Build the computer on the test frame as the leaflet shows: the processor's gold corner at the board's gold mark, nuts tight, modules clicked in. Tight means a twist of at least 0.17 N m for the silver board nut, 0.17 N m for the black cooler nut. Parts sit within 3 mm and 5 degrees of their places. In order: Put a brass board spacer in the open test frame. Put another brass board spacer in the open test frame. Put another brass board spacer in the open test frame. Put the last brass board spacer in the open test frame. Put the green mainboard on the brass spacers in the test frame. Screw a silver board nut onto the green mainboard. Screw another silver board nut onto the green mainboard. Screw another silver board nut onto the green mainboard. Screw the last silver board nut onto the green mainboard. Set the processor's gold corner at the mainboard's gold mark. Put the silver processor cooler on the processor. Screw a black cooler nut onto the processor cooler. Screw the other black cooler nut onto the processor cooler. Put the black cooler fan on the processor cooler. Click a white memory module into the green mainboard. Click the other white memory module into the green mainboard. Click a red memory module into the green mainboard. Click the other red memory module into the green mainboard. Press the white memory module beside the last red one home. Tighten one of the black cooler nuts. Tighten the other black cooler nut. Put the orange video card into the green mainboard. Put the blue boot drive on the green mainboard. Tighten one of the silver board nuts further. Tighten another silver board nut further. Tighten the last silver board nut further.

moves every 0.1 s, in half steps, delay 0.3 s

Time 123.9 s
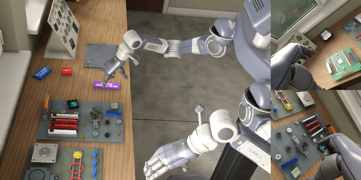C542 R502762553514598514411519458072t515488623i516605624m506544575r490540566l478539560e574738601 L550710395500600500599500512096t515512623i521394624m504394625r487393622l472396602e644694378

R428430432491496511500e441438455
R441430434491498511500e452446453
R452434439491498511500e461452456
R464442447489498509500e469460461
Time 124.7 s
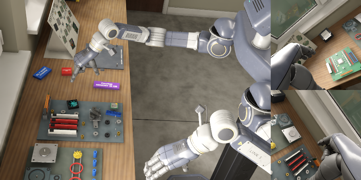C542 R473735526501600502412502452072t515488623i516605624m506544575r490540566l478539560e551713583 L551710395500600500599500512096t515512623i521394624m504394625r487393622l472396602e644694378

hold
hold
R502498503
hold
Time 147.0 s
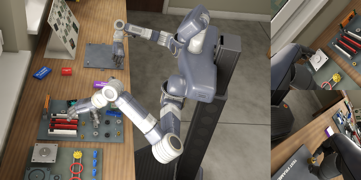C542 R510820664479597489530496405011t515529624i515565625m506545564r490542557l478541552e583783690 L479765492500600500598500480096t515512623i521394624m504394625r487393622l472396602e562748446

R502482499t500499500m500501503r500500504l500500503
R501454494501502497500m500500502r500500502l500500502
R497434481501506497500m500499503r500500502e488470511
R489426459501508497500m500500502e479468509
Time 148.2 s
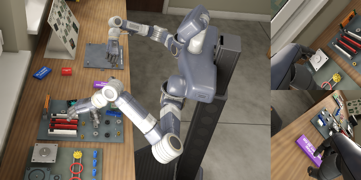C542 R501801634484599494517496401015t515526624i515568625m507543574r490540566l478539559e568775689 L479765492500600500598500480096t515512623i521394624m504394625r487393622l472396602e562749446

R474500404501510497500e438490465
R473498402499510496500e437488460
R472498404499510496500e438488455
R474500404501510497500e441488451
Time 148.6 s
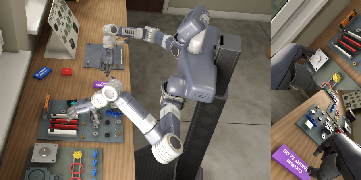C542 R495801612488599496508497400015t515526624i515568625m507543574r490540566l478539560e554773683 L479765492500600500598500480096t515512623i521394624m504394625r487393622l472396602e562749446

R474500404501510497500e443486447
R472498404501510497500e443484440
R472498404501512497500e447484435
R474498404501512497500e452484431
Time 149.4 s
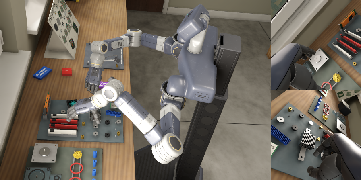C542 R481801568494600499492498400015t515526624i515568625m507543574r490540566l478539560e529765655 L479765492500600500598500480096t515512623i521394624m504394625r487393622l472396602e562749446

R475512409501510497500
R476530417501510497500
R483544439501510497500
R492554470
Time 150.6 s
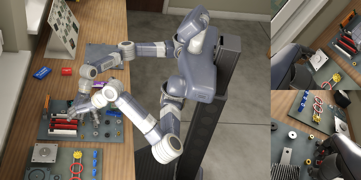C542 R472813537500600501479501402015t515526624i515568625m507543574r490540566l478539560e522766625 L479765492500600500598500480096t515512623i521394624m504394625r487393622l472396602e562749446

R504496502
hold
R502498503
hold
R503500501
R503510498
R503520493e502504492
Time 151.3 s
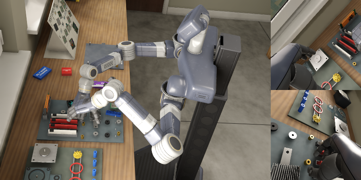C542 R473813537500600500479500402015t515526624i515568625m507543574r490540566l478539560e522766625 L479765492500600500598500480096t515512623i521394624m504394625r487393622l472396602e562749446

R502526496
R502526499498500501500
R503524501
R503518501
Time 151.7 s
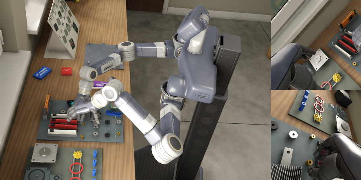C542 R473817536500600501479501402015t515526624i515568625m507543574r490540566l478539560e522767624 L479765492500600500598500480096t515512623i521394624m504394625r487393622l472396602e562748446

R501510502
hold
hold
R504498502
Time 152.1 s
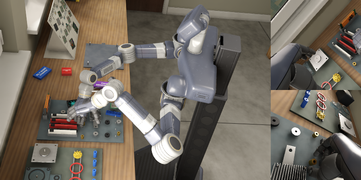C542 R473821536500600500479500402015t515526624i515568625m507543574r490540566l478539560e523770624 L479765492500600500598500480096t515512623i521394624m504394625r487393622l472396602e562748446

hold
Rt500504500i500496500
Ri500495500
Rt500504500i500495500
Rt500504500i500494500
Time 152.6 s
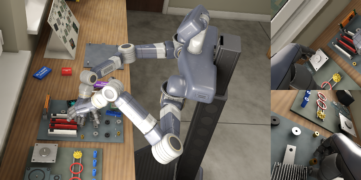C542 R473821536500600500478500402014t515526624i515568625m507543574r490540566l478539560e523770624 L479765492500600500598500480096t515512623i521394624m504394625r487393622l472396602e562748446

Ri501495500
Rt500503500i501494500
Rt500504500i501494500
Ri501494500
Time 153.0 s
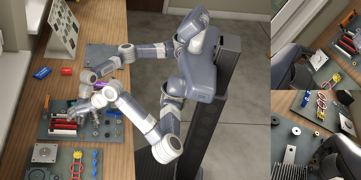C542 R473821536500600500478500402006t515531624i515561626m507543574r490540566l478539560e523770624 L479765492500600500598500480096t515512623i521394624m504394625r487393622l472396602e562748446

Rt500503499i500496498
Rt501507498i501492497m500500497r500500498l501501498
Rt501512496i502489495r500500497
Ri502490496m500500497l501501497
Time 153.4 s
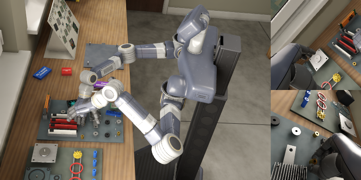C542 R473821536500600500478500402004t515532625i516557626m507543574r490540566l478539560e523770624 L479765492500600500598500480096t515512623i521394624m504394625r487393622l472396602e562748446

Rt501512496i502489496m500500497r500500497
Rm500500497r500500497l500500498
Rt501511497m500500497l500500498
R501494502m500500497r500500497l500500498
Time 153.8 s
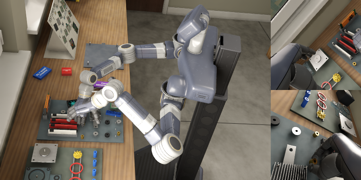C542 R473821536500600500478500402002t515533624i516557625m507544571r490540563l479540557e523770624 L479765492500600500598500480096t515512623i521394624m504394625r487393622l472396602e562748446

R502468503500502500500
R505438511500504500500m500500497r500501497l500501498
R509426535500506500500e495464539
R514426560500508500500m500500497r500501497l500501498e499464563
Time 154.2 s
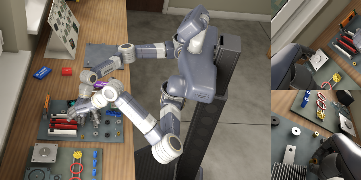C542 R473818536500600500478500402002t515533624i516557625m507544567r490540560l479540554e522769624 L479765492500600500598500480096t515512623i521394624m504394625r487393622l472396602e562748446

R518444582500508500500e508478581
R520466595500508500500e518494589
R520484602502508499500m500501499r500501499l500501499e528500592
R521494604499508498500e535510588
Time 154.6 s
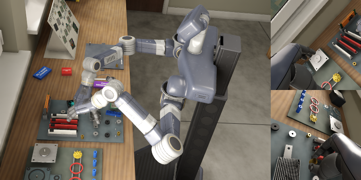C542 R475804548499600500473500404002t515533624i516557625m507544564r490541557l478541552e523762638 L479765492500600500598500480096t515512623i521394624m504394625r487393622l472396602e562749446

R523498603499506498500e540510584
R523498603502506499500
R521498604502508499500
R521498604500508500500
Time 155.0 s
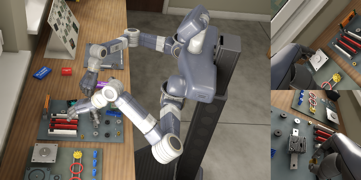C542 R479802571499600499467499406003t515533624i516557625m507545563r490542556l478542551e530763659 L479765492500600500598500480096t515512623i521394624m504394625r487393622l472396602e562749446

R521500604500508500500e561510565
R523500603500508500500e561506558
R523500603502508499500e566510555
R521500604502508499500e566510548
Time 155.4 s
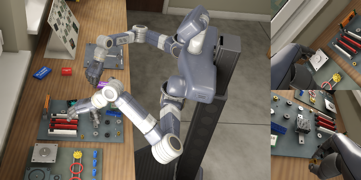C542 R484802594499600500461499408003t515533624i516557625m507545563r490542556l478542551e543767675 L479765492500600500598500480096t515512623i521394624m504394625r487393622l472396602e562749446

R521498604499508498500e563508540
R521498604499508498500e565510536
R521500604502506499500e561508529
R520500602502506499500e557504524
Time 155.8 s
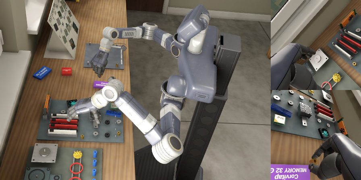C542 R488802617499600500455499411003t515533624i516557625m507545563r490542556l478542551e558769686 L479765492500600500598500480096t515512623i521394624m504394625r487393622l472396602e562749446

R520498602500508500500e557506520
R521498604500508500500e554506517
R523500603502508499500e548502514
R520500602502508499500e544498512
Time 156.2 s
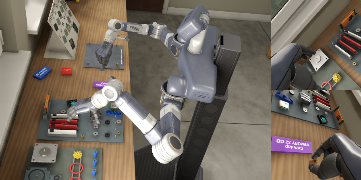C542 R493802640500600500450499413003t515533624i516557625m507545563r490542556l478542551e572771692 L479765492500600500598500480096t515512623i521394624m504394625r487393622l472396602e562749446

R520498602500508500500e537496509
R520498602500508500500e533496507
R523500603502508499500e525496505
R523500603502508499500e519494504
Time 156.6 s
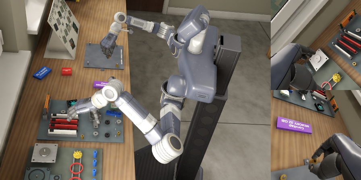C542 R497802664500600499445499417003t515533624i516557625m507545563r490542556l478542551e583771695 L479765492500600500598500480096t515512623i521394624m504394625r487393622l472396602e562749446

R520498602500508500500e512490504
R520498602500508500500e508484504
R520500602503508501500e501480504
R522500601503508501500e491482504
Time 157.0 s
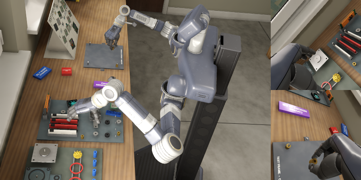C542 R502802687500600499439499420003t515533624i516557625m507545563r490542556l478542551e588770696 L479765492500600500598500480096t515512623i521394624m504394625r487393622l472396602e562749446

R521506596500508500500e485480503
R517516587500508500500
R512534557502506499500
R506544527
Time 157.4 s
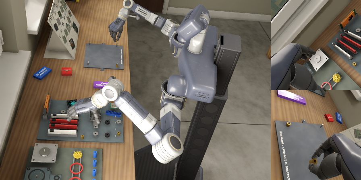C542 R506802709499600499435499424003t515533624i516557625m507545563r490542556l478542551e587766697 L479765492500600500598500480096t515512623i521394624m504394625r487393622l472396602e562749446

R503530508
hold
hold
hold
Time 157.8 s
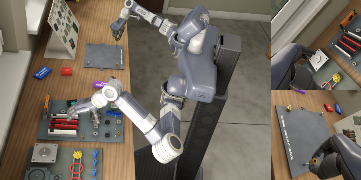C542 R508810718500600500433500426003t515533624i516557625m507545563r490542556l478542551e584767696 L479765492500600500598500480096t515512623i521394624m504394625r487393622l472396602e562749446

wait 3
R501498497
hold
hold
R502500499
hold
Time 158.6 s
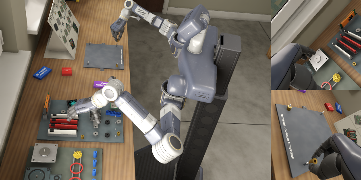C542 R508810718500600500433500426003t515533624i516557625m507545563r490542556l478542551e584767696 L479765492500600500598500480096t515512623i521394624m504394625r487393622l472396602e562749446

R502502499
R501506497
R501508497499500503500
R502510499
R502510499t502512497r499501500
R502510499
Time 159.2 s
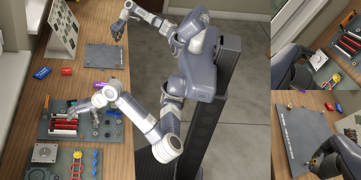C542 R508811717500600500433500426003t515533624i516557625m507545563r490542556l478542551e584768696 L479765492500600500598500480096t515512623i521394624m504394625r487393622l472396602e562749446

R500510500
R500510500
R502508499
R502508499
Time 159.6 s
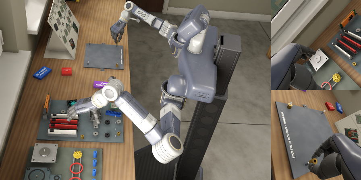C542 R508814717499600500433499426003t516534624i516557625m507545563r490543556l478542551e584770695 L479765492500600500598500480096t515512623i521394624m504394625r487393622l472396602e562749446

R502510499
R502510499
R503510501
R502510499
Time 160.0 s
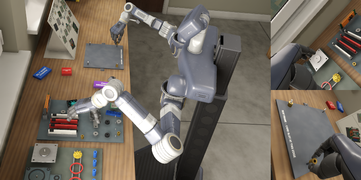C542 R507816717499600500433499426002t516534624i516557625m507545563r489543556l478542551e584771695 L479765492500600500598500480096t515512623i521394624m504394625r487393622l472396602e562749446

R502510499
R502510499
R502510499
R502508499
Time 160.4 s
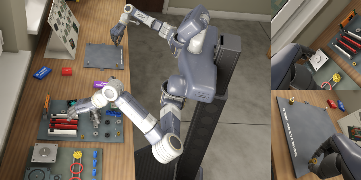C542 R507819717499600500433499426002t516534624i516557625m507545563r489543556l478542551e584772695 L479765492500600500598500480096t515512623i521394624m504394625r487393622l472396602e562749446

R502508499
R502506499
hold
hold
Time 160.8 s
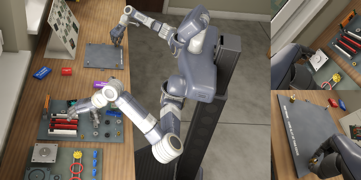C542 R508821718499600500433499426002t516534624i516557625m507545563r489543556l478542551e584773694 L479765492500600500598500480096t515512623i521394624m504394625r487393622l472396602e562749446

R502500499t501510497i501490497
Rt500504499i500496499
R502498499t500499500i500501500
Rt500498500i500502500
Rt500497500i500503500
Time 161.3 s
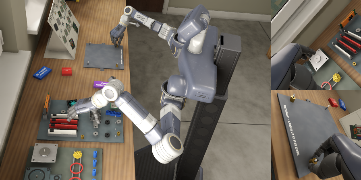C542 R507821717499600500433499426003t516534624i516558626m507545563r489543556l478542551e584773694 L479765492500600500598500480096t515512623i521394624m504394625r487393622l472396602e562749446

Rt500496500i500504500
Rt500493500i500508500m500498503r500498503l501498502
Rt499495500i499507500m500497504r501497504l500499503
Rm500499507r500498507l501498505
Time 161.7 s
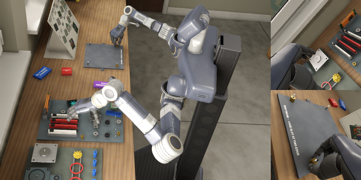C542 R507821717499600500433499426007t516531624i516560626m507545563r489543556l478542551e584773694 L479765492500600500598500480096t515512623i521394624m504394625r487393622l472396602e562749446

Rm500500506l500499503
R502492499t500499500i500502500m499501505r500499503e501492502
R502466499m499501504r500500502l500500502e503480505
R502438496t500499500m500500502r500500502e504474507
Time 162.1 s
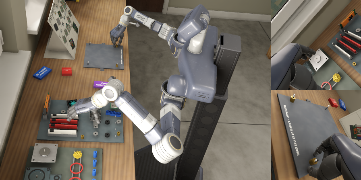C542 R507821717499600500433499426015t515525624i515568626m507542568r490540562l478540555e584773694 L479765492500600500598500480096t515512623i521394624m504394625r487393622l472396602e562749446

R503422476500494500500m500500502r500500502e510470508
R504422449500490500500r500500502l500500502e519478507
R507442423500488500500e527494504
R509466405500488500500e530506502
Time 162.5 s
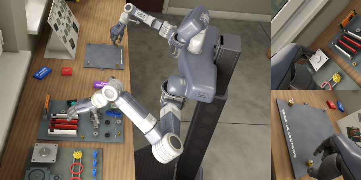C542 R508812717499600500433499426017t515525624i515570626m506543573r490540565l478540557e586768696 L479765492500600500598500480096t515512623i521394624m504394625r487393622l472396602e562749446

R508484396498488501500l501499501e525520498
R506494395498488501500e517522496
R506498395499490498500e509518496
R506500395499490498500e505514497
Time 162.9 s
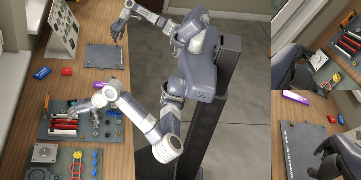C542 R509801699499600500440500420017t515524624i515570626m506543574r490540566l478540559e592769696 L479765492500600500598500480096t515512623i521394624m504394625r487393622l472396602e562749446

R506500395498488501500e499516496
R506498395498488501500e492514496
R509498395500488500500e486508497
R509500395500488500500e479508497
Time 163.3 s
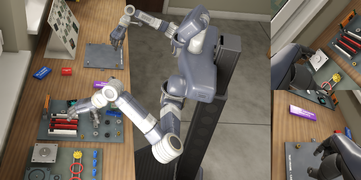C542 R510801675499600500447500415017t515524624i515570626m506543574r490540566l479539560e594772696 L479765492500600500598500480096t515512623i521394624m504394625r487393622l472396602e562749446

R506500395498488501500e471506496
R506500397497488499500e462506494
R508498396499488498500e455500494
R506498395500490500500e450498493
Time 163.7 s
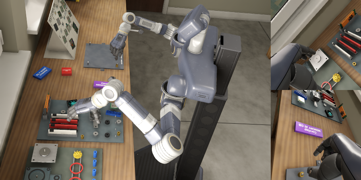C542 R511801651499600500455500411017t515524624i515570626m506543574r490540566l479539560e589774695 L479765492500600500598500480096t515512623i521394624m504394625r487393622l472396602e562749446

R508498396498490501500e445496489
R508500396498488501500e438494486
R508500396500488500500e429492480
R508498396500488500500e422490473
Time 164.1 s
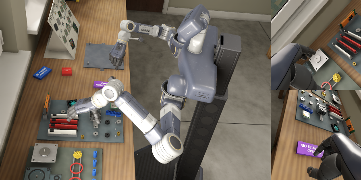C542 R512801628500600500463500407017t515524624i515570626m506543574r490540566l479539560e578773693 L479765492500600500598500480096t515512623i521394624m504394625r487393622l472396602e562749446

R508498396498488501500e423490467
R508500396498490501500e420488460
R508500396500490500500e417486452
R509498398500488500500e418486442
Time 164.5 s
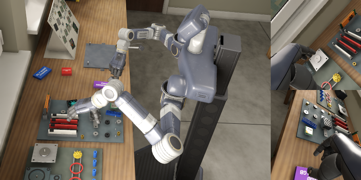C542 R513801604500600500472500404017t515524624i515570626m506543574r490540566l479539560e561771687 L479765492500600500598500480096t515512623i521394624m504394625r487393622l472396602e562749446

R509498398498488501500e425490435
R508500396498490501500e428492425
R508500396498490501500e433488422
R506498397498488501500e440488417
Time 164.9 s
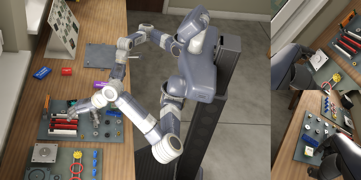C542 R515801581500600501481501402017t515524624i515570626m506543574r490540566l479539560e543767674 L479765492500600500598500480096t515512623i521394624m504394625r487393622l472396602e562749446

R507498399500488500500e446490409
R509498398500488500500e454490406
R509500398498490501500e464494406
R507504399498490501500e473498405
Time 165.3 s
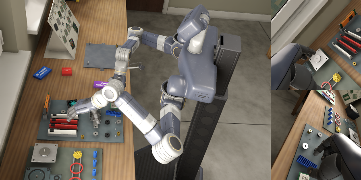C542 R516801557500600500490500401017t515524624i515570626m506543574r490540566l479539560e529764655 L479765492500600500598500480096t515512623i521394624m504394625r487393622l472396602e562749446

R507518406498488501500e482506409
R508536418498488501500e490512417
R506550448498492501500e499524452
R503554479498496501500e504528481
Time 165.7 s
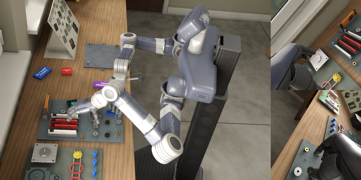C542 R517802534500600501498501400017t515524624i515570626m506543574r490540566l479539560e522763633 L479765492500600500598500480096t515512623i521394624m504394625r487393622l472396602e562748446

R501534497498498501500
hold
R502500503
hold
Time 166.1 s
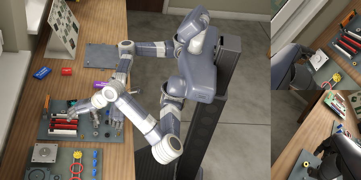C542 R517813524500600501504501400017t515524624i515570626m506543574r490540566l479539560e522768626 L479765492500600500598500480096t515512623i521394624m504394625r487393622l472396602e562748446

hold
hold
R502498503
R503498505
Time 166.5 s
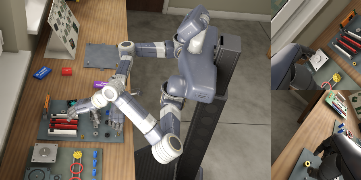C542 R517813524500600500504500400017t515524624i515570626m506543574r490540566l479539560e522768627 L479765492500600500598500480096t515512623i521394624m504394625r487393622l472396602e562748446

hold
hold
hold
R503510501
R503522501
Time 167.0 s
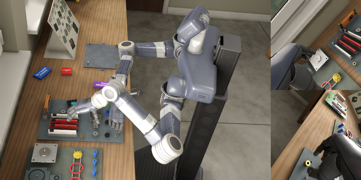C542 R518813524500600500504500400017t515524624i515570626m506543574r490540566l479539560e522768627 L479765492500600500598500480096t515512623i521394624m504394625r487393622l472396602e562748446

R503526501
R501526502
R501524502
R503518501
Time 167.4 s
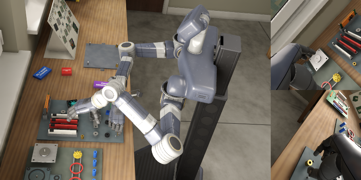C542 R518817524500600500504500400017t515524624i515570626m506543574r490540566l479539560e523770627 L479765492500600500598500480096t515512623i521394624m504394625r487393622l472396602e562748446

R503510501
hold
hold
Rt500504500i500495500
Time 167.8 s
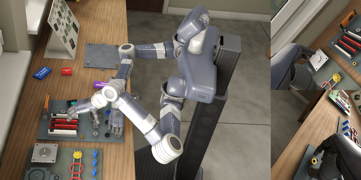C542 R518821524500600500504500400017t515524624i515570626m506543574r490540566l479539560e523773627 L479765492500600500598500480096t515512623i521394624m504394625r487393622l472396602e562748446

Rt500505500i500494500
Rt500505500i500493500
Rt500505500i500493499
Rt500504500i501492499
Rt500504500i501493500
